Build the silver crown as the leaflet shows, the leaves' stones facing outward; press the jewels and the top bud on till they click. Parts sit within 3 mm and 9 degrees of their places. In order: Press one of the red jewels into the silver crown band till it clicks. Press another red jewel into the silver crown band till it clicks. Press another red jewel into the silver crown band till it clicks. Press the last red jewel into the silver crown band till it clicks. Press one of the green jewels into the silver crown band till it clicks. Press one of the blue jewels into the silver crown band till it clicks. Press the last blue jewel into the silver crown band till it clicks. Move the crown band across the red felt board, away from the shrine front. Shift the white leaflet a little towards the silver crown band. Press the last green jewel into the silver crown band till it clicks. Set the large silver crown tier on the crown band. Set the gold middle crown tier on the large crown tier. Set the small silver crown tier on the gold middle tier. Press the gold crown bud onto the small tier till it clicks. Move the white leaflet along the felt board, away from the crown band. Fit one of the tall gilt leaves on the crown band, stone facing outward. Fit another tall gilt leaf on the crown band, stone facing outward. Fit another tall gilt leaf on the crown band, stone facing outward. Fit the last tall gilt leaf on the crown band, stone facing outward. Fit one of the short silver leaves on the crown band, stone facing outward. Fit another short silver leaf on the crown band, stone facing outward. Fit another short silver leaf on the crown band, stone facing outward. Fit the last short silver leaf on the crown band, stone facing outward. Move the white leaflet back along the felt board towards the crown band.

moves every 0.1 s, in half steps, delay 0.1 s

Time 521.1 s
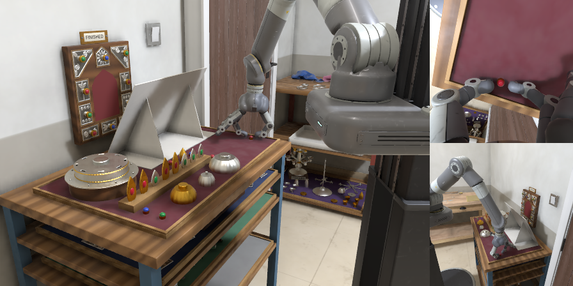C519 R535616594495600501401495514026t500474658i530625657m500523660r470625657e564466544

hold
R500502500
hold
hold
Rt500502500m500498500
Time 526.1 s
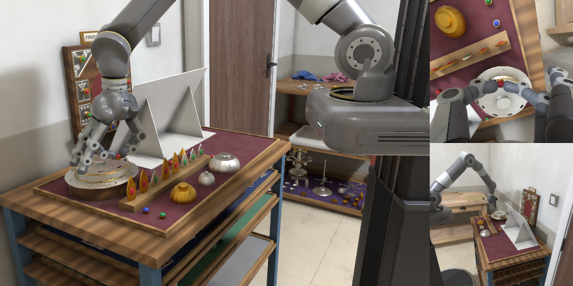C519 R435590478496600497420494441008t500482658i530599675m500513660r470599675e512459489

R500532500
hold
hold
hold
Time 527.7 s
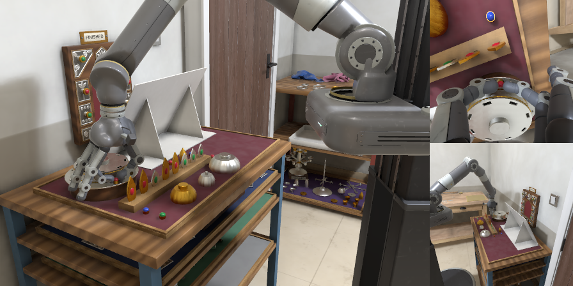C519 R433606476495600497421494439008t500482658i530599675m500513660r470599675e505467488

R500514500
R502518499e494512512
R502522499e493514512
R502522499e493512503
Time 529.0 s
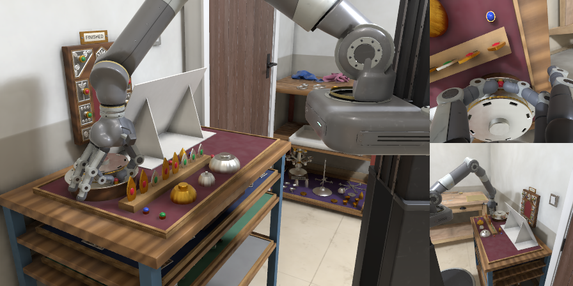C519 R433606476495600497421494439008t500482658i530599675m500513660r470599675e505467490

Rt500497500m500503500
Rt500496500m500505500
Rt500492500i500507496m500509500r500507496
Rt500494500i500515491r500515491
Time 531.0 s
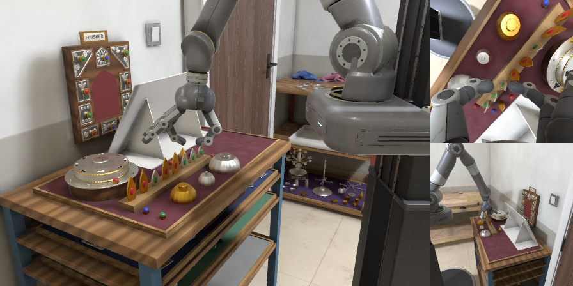C519 R481591505489599492401488490026t500474658i530624657m500524661r470624657e542440500

R542510606496536502500
R537512606497536504500
R537518606497536504500
R532530595497532504500
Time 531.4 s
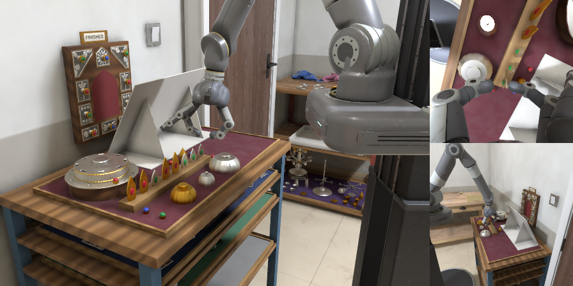C519 R492594531484598493403486522026t500474658i530624657m500524661r470624657e550442511

R523550571499522503500
R514562542501512502500
R506558517500506500500
R502542504
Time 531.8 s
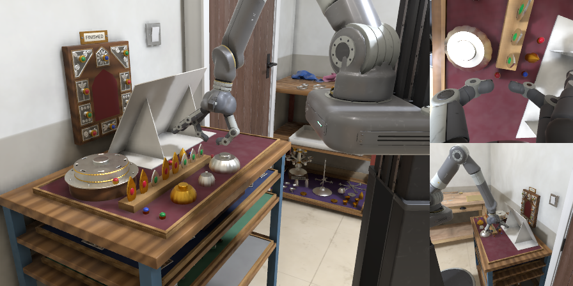C519 R497604544481598494408485536026t500474658i530624657m500524661r470624657e551450524

R501520497
hold
R499500498
hold
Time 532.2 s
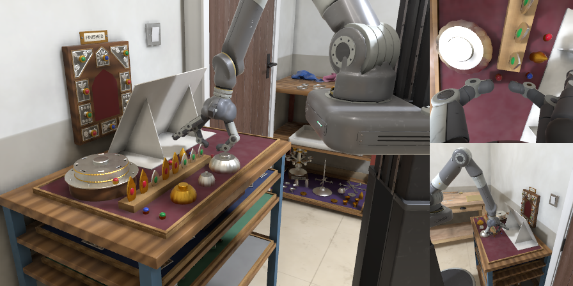C519 R497609545482598494408485537026t500474658i530624657m500524661r470624657e549453527

R499504498
R499512498
R499520498501500502500
R499522498
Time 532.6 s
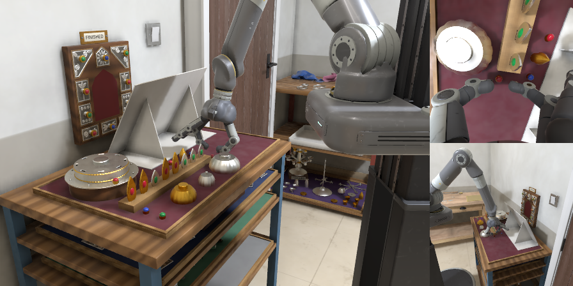C519 R497611545481598494408485537026t500474658i530624657m500524661r470624657e548454528

R499522498
R500518500
R500514500
R500508500
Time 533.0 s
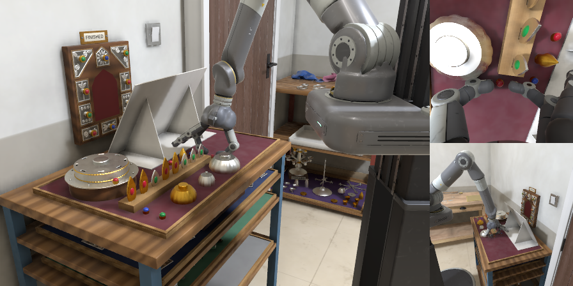C519 R497616544481598494408484537026t500474658i530624657m500524661r470624657e546458530

R500504500
R500502500
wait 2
Rt500505500m500494500
hold
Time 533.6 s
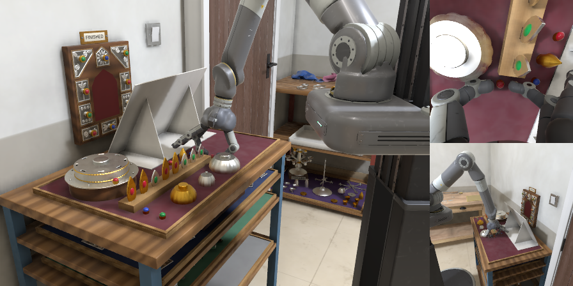C519 R497617544481598494408484537026t500474658i530624657m500524661r470624657e546459531

Rt500505500
Rt500504500m500494500
Rm500494500
Rt500503500m500494500
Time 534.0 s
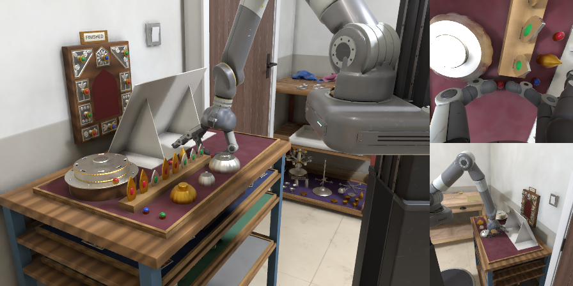C519 R497617544481598494408484537015t500479658i530624657m500517661r470624657e546459531

Rt500504499m500494499
Rt500500499m500498499
Rt500502498i500497503m500495497r500497503
Ri500493506r500493506
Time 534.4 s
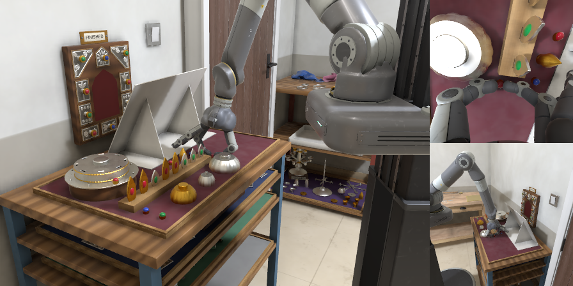C519 R497617544481598494408484537009t500481658i530624657m500513661r470624657e546459531

Rt500504498i500493506m500494497r500493506
hold
Ri500495504m500494497r500495504
Rt500504498i500494504m500493497r500494504
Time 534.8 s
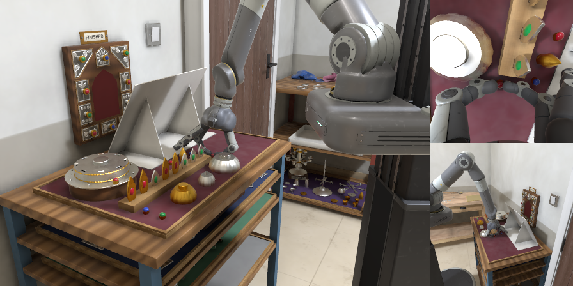C519 R497617544481598494408484537008t500481658i530618663m500512660r470618663e546459531

Rt500505498i500494504m500492496r500494504
R500494500i500494504r500494504
R500476500t500506497i500492505m500491495r500492505
R500452500t500507497i500492505m500490495r500492505
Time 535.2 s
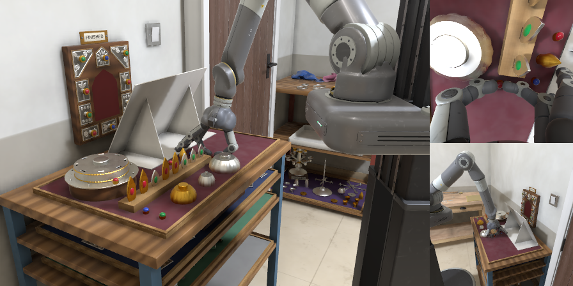C519 R497616544481598494408484537007t500481658i530611667m500512660r470611667e546458531

R499422498i500492505r500492505
R492402488499504498500i500493504r500493504
R477404465499516498500
R459422442499526498500
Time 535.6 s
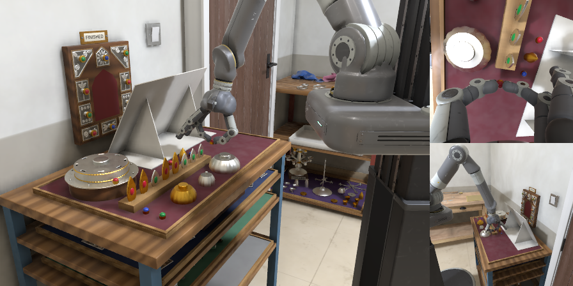C519 R496603544481598495409484537007t500482658i530603673m500512660r470603673e551447521

R447458426498530496500i500497501r500497501
R442488419498534496500e461490446
R435500420496534497500e460500463
R431502420496532497500i500497501r500497501e457508470
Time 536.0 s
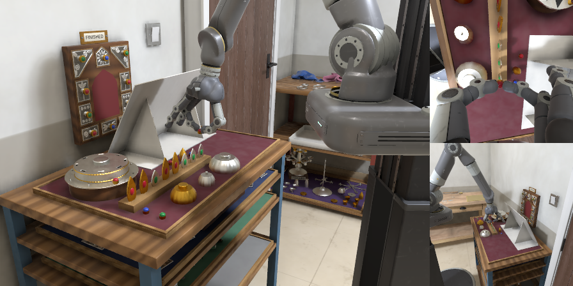C519 R485590528482598499420486558007t500482658i530597675m500512660r470597675e547440504

R421506422496528495500e446516470
R406510429496526495500e434524467
R394514449496522497500
R387516472497516499500
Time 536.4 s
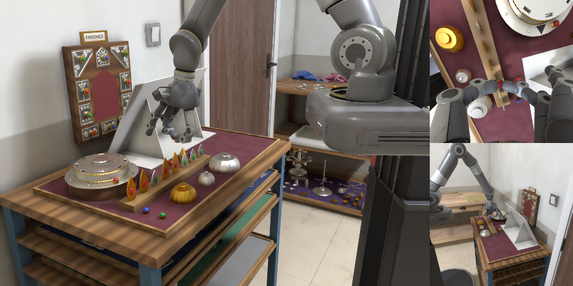C519 R470591513485599499433490573007t500482658i530595676m500512660r470595676e534443496

R392518487497512499500
R402520498497508499500
R424524503498506501500
R453528503
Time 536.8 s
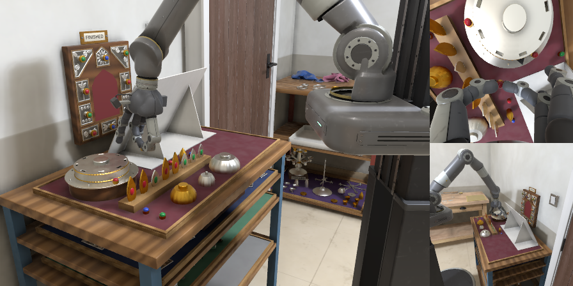C519 R443595507487599499442494582007t500482658i530595676m500512660r470595676e518454494

R478522500
R494508501
hold
hold
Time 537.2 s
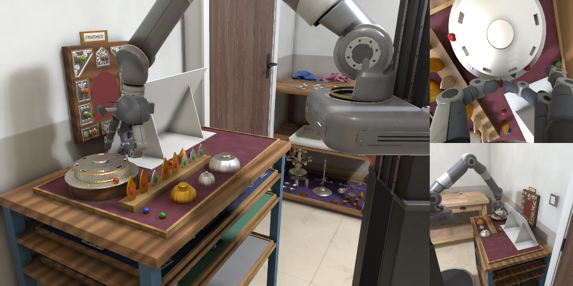C519 R436600507487599498443494582007t500482658i530595676m500512660r470595676e513460494

R500502500
R500512500500502500500
R500522500
R500522500
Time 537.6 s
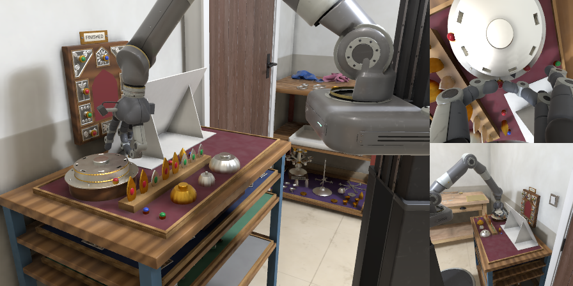C519 R436600508486599499444493582007t500482658i530595676m500512660r470595676e512460494

R500518500
R500514500
R500510500
R500508500
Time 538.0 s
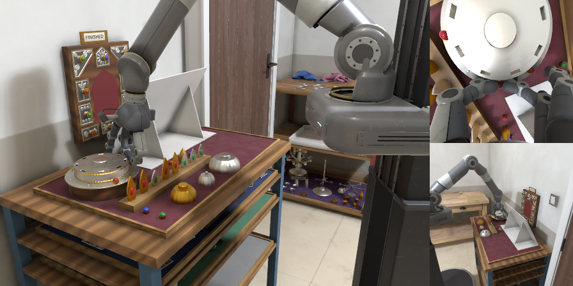C519 R436605508487599499444494583007t500482658i530595676m500512660r470595676e510463495

R501506502
hold
hold
R500510500
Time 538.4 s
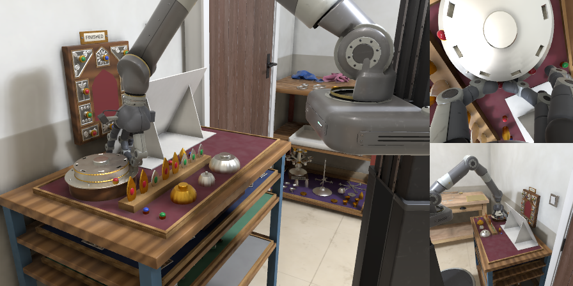C519 R436606508486599499444494583007t500482658i530595676m500512660r470595676e510463495

R500516500
R503520501
R503524501
R503522501
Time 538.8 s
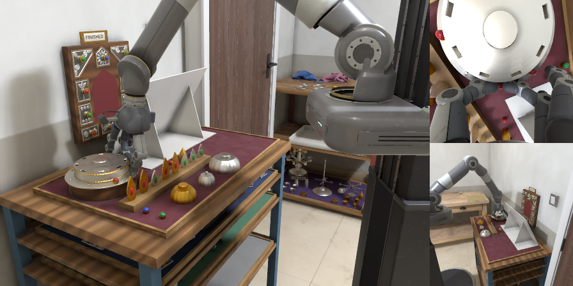C519 R436607508486599499444493583008t500482657i530595676m500513660r470595676e509464495

R503520501
R503508501499500498500
R503498501
R503496501
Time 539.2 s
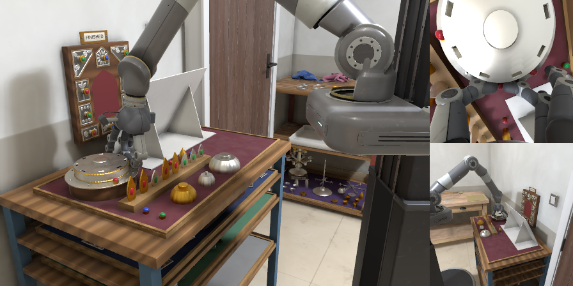C519 R436607507486599499444493583008t500482657i530595676m500513659r470595676e509464495

hold
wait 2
R501498502t500503498m500494497
R501496502t500500499m500499500
Rt500498500m500502500
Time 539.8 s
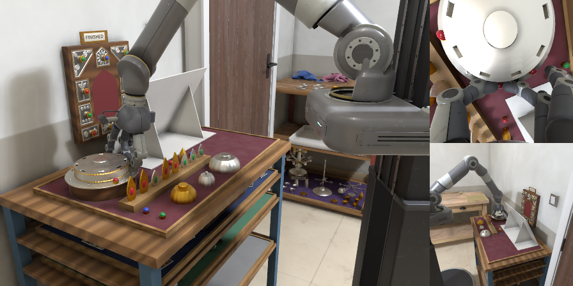C519 R436606508487599498444494583007t500482658i530595676m500513661r470595676e510464495

Rt500497500m500503500
Rt500496500m500504500
Rt500493500i500509496m500509500r500509496
Rt500495500i500517491m500509500r500517491
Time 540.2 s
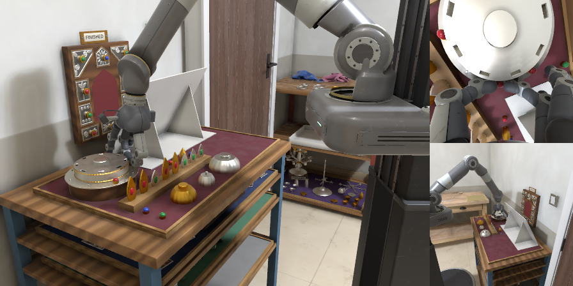C519 R437606508487599498444494583013t500479658i530595676m500515661r470595676e510463495

Ri500517490m500506499r500517490
Ri500516489r500516489
R502496499i500514489r500514489
R504474498i500511492r500511492
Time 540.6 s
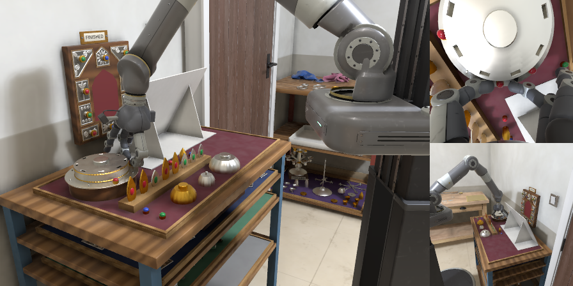C519 R437606508487599498444494583025t500475658i530613666m500523660r470613666e510463495

R514452498500504500500i500507495r500507495
R549446492500512500500
R584450486500522500500i500501499r500501499
R602452496505536497500
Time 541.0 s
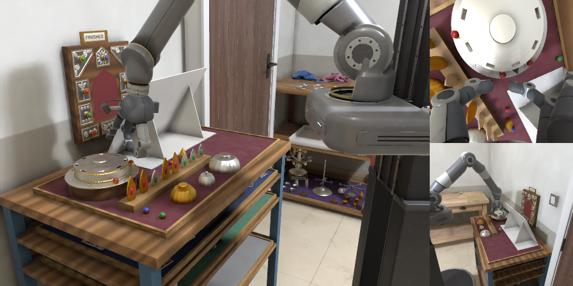C519 R442597507486599499448494585026t500474658i530624657m500523660r470624657e516456493

R605456512513546494500
R589470537519554489500e527464432
R563490563523560487500e493494444
R524530579516556488500
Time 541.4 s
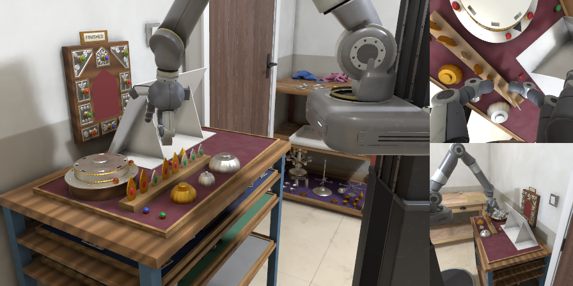C519 R464588510491599512479487597026t500474658i530625657m500523660r470625657e528443480

R493564583509548491500
R479580572505536496500
R478574557502526499500
R486560536500516500500
